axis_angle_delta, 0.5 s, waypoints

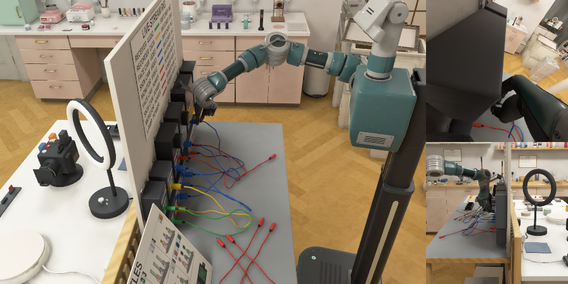R 665 -21 180, 26 5 -96, -3 -100 -6, 11, tips 13 34 124, 24 61 126, 7 58 124, -10 43 56, -22 42 51. Base. Camera 226 1166 972, 25 -77 -58, -96 -28 -3

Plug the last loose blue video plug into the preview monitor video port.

position: -0.2 0.0 -0.1; rotation: -0.10 -0.88 0.46 1.0; gripper: 0.0; thumb: 0.4 2.5 -1.0; index: -0.3 -1.5 -0.5; middle: -0.1 -1.0 -0.5; ring: 0.0 -0.1 0.0; little: 0.1 0.0 0.0
base: 0.0 0.0 0.0
